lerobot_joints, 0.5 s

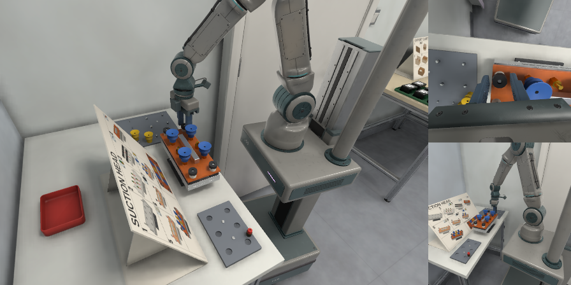R joints 6 15 -14 128 6 38 136, 413 -119 107, 0 0 -100, -34 94 0, 38. Torso joints 526. Base. Camera 586 590 621, -30 -72 -63, -94 33 7
{"j1.pos": 6.0, "j2.pos": 14.6, "j3.pos": -14.2, "j4.pos": 128.2, "j5.pos": 5.9, "j6.pos": 37.9, "j7.pos": 135.8, "grip.pos": 34, "t1.pos": 525.7, "forward.pos": 0.0, "left.pos": 0.0, "turn_left.pos": 0.0}

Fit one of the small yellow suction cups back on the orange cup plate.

{"j1.pos": 7.2, "j2.pos": 13.7, "j3.pos": -13.3, "j4.pos": 123.5, "j5.pos": 4.5, "j6.pos": 43.2, "j7.pos": 127.1, "grip.pos": 34, "t1.pos": 525.6, "forward.pos": 0.0, "left.pos": 0.1, "turn_left.pos": 0.0}
